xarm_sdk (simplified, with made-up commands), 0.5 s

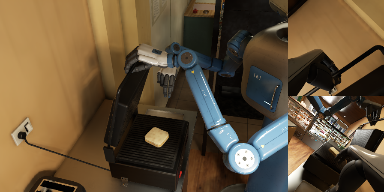R 378 -495 254, 25 25 -94, 66 66 35, 112, tips 21 -1 176, 34 133 178, 9 133 178, -14 57 94, -30 55 84. L 689 -333 609, 52 -52 -68, -48 48 -73, 0, tips 21 -56 176, 29 -70 177, 6 -66 175, -18 -70 173, -39 -80 155. Camera 1107 654 1229, -35 -73 -59, -88 47 -7
right.set_servo_cartesian([378.1, -494.8, 253.7, 159.4, 0.4, 135.1])
right.set_gripper_position(701)
right.move_thumb(21.4, -0.9, 176.3)
right.move_index(33.8, 132.6, 178.1)
right.move_middle(9.0, 132.9, 178.4)
right.move_ring(-13.9, 57.1, 93.5)
right.move_little(-30.4, 55.1, 84.3)
left.set_servo_cartesian([688.7, -332.5, 608.9, -132.7, 0.2, -134.9])
left.set_gripper_position(0)
left.move_thumb(21.1, -56.2, 176.3)
left.move_index(29.3, -69.9, 176.9)
left.move_middle(6.3, -65.9, 174.5)
left.move_ring(-17.5, -70.1, 172.7)
left.move_little(-39.2, -80.0, 154.7)

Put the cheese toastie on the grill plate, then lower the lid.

right.set_servo_cartesian([378.3, -496.2, 252.8, 159.9, 0.2, 135.1])
right.set_gripper_position(703)
right.move_thumb(21.3, -0.6, 176.4)
right.move_index(33.7, 132.1, 178.0)
right.move_middle(9.0, 132.4, 178.3)
right.move_ring(-13.9, 57.3, 93.6)
right.move_little(-30.1, 55.0, 84.3)
left.set_servo_cartesian([675.4, -318.9, 606.8, -132.0, 0.2, -134.4])
left.move_thumb(26.1, -93.0, 160.1)
left.move_index(27.9, -53.3, 169.1)
left.move_middle(6.0, -63.2, 172.7)
left.move_ring(-17.0, -67.7, 171.8)
left.move_little(-39.0, -78.9, 154.3)
